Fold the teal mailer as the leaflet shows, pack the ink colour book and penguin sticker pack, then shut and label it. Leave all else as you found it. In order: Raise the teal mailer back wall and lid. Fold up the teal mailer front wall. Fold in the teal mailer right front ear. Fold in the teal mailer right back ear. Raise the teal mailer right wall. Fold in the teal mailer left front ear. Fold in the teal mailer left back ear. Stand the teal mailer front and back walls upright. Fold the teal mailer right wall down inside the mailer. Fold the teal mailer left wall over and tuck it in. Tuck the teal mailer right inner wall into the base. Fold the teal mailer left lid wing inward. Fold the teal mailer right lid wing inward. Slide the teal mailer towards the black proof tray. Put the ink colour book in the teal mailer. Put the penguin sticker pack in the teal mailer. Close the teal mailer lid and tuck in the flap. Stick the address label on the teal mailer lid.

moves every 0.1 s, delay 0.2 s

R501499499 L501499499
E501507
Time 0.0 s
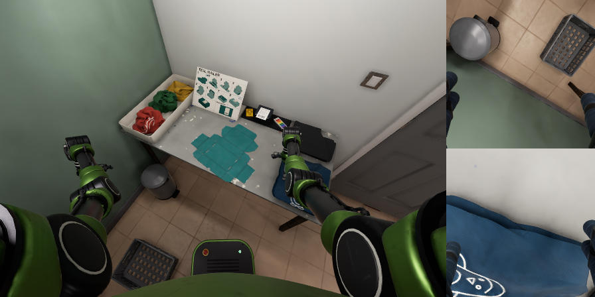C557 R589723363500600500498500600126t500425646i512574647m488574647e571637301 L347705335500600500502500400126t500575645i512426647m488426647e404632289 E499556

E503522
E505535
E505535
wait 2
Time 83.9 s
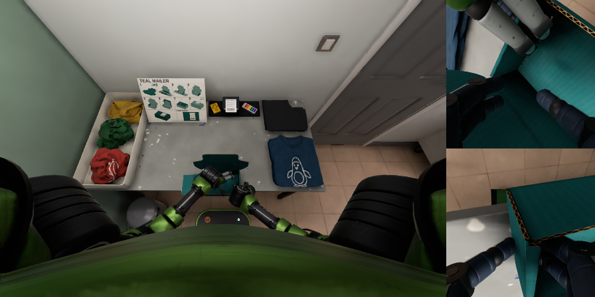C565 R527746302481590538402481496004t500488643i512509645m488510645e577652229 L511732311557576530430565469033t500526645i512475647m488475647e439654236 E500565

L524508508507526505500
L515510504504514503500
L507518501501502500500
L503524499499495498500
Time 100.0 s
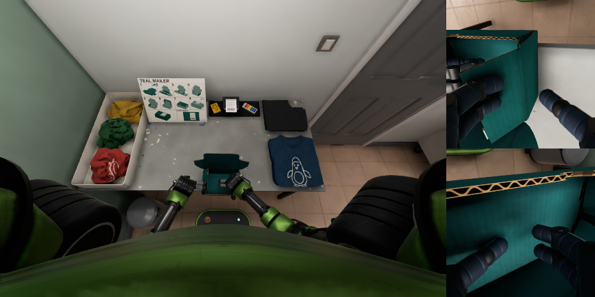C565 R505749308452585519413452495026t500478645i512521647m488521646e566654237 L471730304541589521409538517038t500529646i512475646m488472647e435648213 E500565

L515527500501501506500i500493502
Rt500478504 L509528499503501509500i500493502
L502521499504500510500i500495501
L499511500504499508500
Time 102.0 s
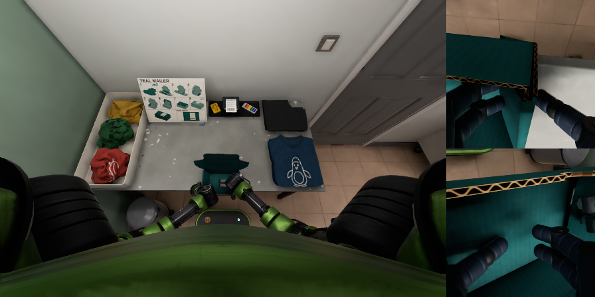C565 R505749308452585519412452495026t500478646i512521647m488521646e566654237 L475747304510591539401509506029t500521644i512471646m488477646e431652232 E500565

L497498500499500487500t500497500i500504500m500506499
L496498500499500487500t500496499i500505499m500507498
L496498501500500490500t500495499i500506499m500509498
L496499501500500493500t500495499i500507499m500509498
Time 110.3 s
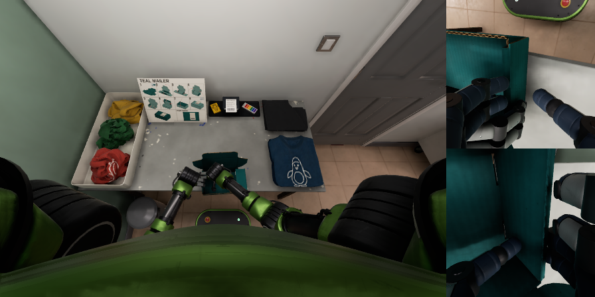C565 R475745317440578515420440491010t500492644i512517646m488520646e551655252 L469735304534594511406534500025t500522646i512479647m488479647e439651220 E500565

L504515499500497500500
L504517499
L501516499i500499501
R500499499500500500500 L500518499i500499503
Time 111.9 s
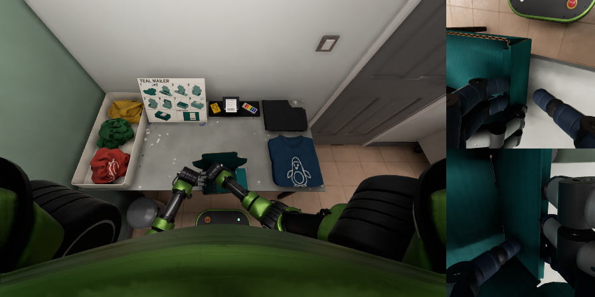C565 R475745318440579515420441492010t500492645i512517646m488520646e551655254 L469738305537592511407538498025t500522646i512479644m488479647e440652222 E500565

L500500501
hold
Ri500493497
Li500496502
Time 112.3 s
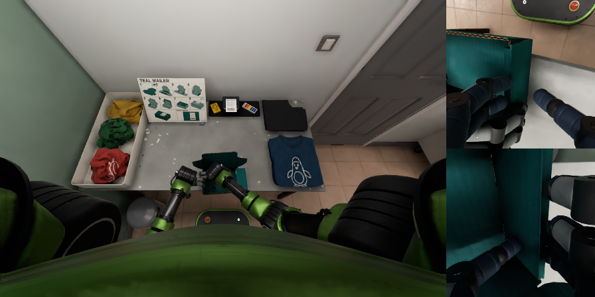C565 R476745317441579515420441492009t500492644i512517646m488520646e551655253 L469736305540591509408540498025t500523646i512482650m488478647e441651221 E500565

Li500495501
Li500494500
Li500494500
L502504501i500493500
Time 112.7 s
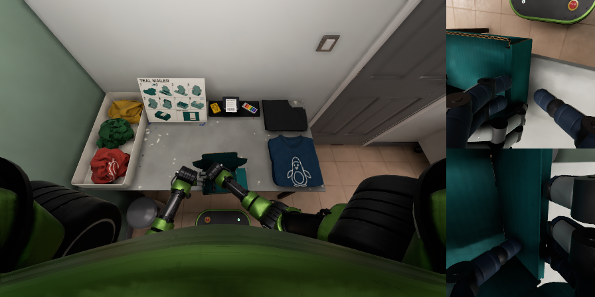C565 R476745317441579515420441492009t500492644i512517646m488520646e551655253 L469736305539592510408539498025t500523646i512482650m488478647e440651221 E500565

L502499500501499502500i500493500
L500494499501499503500
L498490499502499505500i500498499
L497490498503499507500i500502498
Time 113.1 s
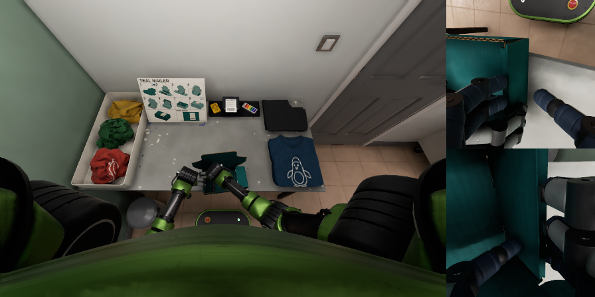C565 R475745317441579515420441492009t500492644i512516646m488520646e551655253 L469737304538592511408538498028t500523646i512476649m488478647e440651221 E500565

L498494498i500503498
L499499498i500503499
hold
Rt500506498m500494498
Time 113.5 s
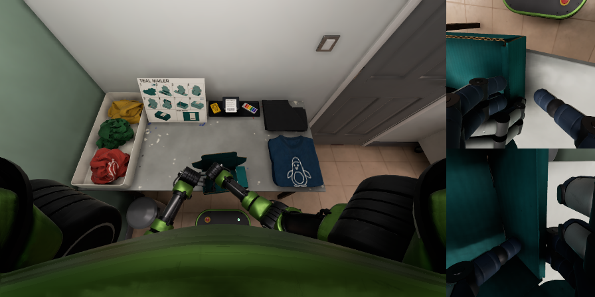C565 R475745317441579515420441492009t500492644i512516646m488520646e551655253 L468734304531594513405532498028t500523646i512477647m488478647e438651220 E500565

hold
R501500499
hold
Rt500505498i500495498m500495498 Lt500499500i500501500m500501500
Rt500502499i500498499m500498499
Rt500499500i500501500m500501500
Rt500498500i500502500m500502500
Rt500496500i500503500m500503500
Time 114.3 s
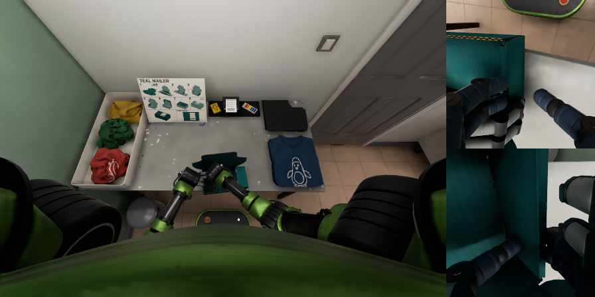C565 R475745317441579515420441492010t500492645i512517646m488521646e551655253 L468734304531594513405532498026t500522646i512479647m488478647e438651220 E500565

Rt500495500i500504500m500504500
Rt500480500i500513500m500512500
Rm500510500
Rt500486500m500505500
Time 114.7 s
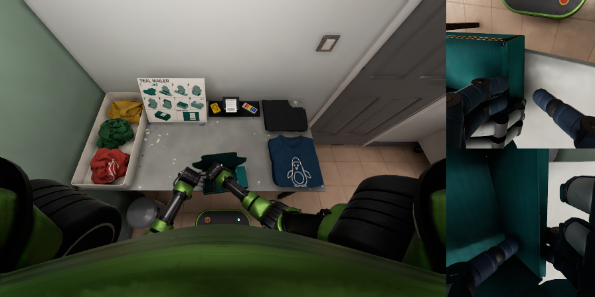C565 R475745317441579515420441492017t500488645i512520646m488524646e551655253 L468734304531594513405532498026t500522646i512479647m488479647e438651220 E500565

Rm500499500
Rt500499501m500496500
R501496500500498500500m500496500
R501490501500494500500
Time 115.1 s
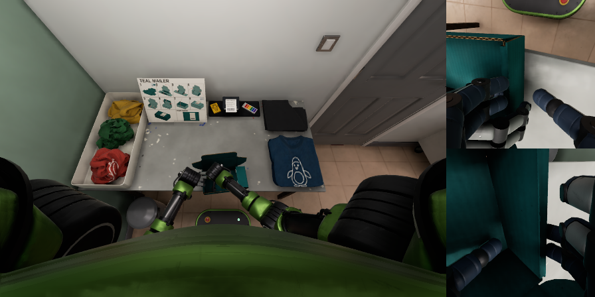C565 R475745317440579515420441492044t500471645i512531646m488531647e551655253 L468734304531594513405532498026t500522646i512479647m488479647e438651220 E500565

R503480502500489501500
R505472502500486501500i500498500
R507469501i500496500 L502500500
R508472500 L505499500
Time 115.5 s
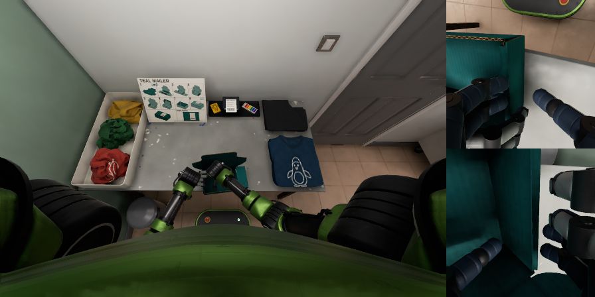C565 R476741318439579511421441485042t500471646i512532646m488528646e552655252 L468734304531594513405532498026t500522646i512479647m488479647e438651220 E500565

R510480501500502499500 L512499502500500499500
R513488503500505497500 L519498503501500498500
R520494507500507496500 L529499506502499497500
R528495510499507496500 L538500507503499497500
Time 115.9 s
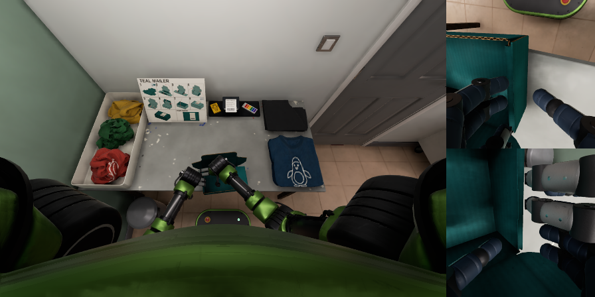C565 R479733318439579507422441481040t500471646i512528646m488528646e555655249 L470734305532594514405532498026t500522646i512479647m488479647e437651221 E500565

R537490508497505499500 L550505509504499496500
R543484503496503502500 L557510510505498494500
R548479497495500504500 L554519510505498493500
R551477494495499506500 L543528509504498492500
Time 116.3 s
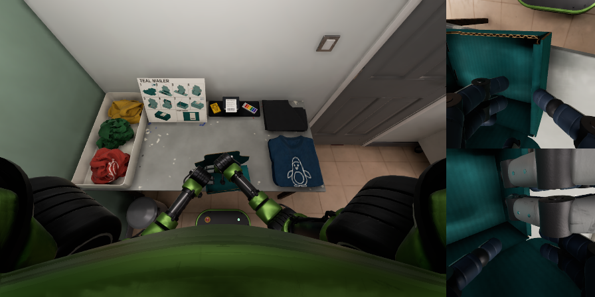C565 R489730321442581510419443488040t500471646i512528646m488528646e557655247 L484735308535592518407536498024t500521645i512479647m488479647e437653227 E500565

R551481495495496507500 L525532508504498492500
R551488498495495507500 L509532505503498493500
R551499502495493508500 L497532502502499494500
R553507505496493509500 L492529500
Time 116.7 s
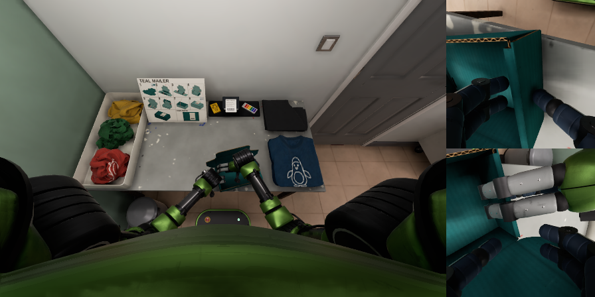C565 R505723320436577504423437490040t500471646i512528646m488528646e561655239 L497744311542588523410544498025t500522645i512479647m488479647e439654236 E500565

R554513504499494510500 L493522499501500499500
R556516499503496511500 L496515498500500501500
R554517489506498511500 L500508498t500510504
R552517481508500511500 L501503498t500515506
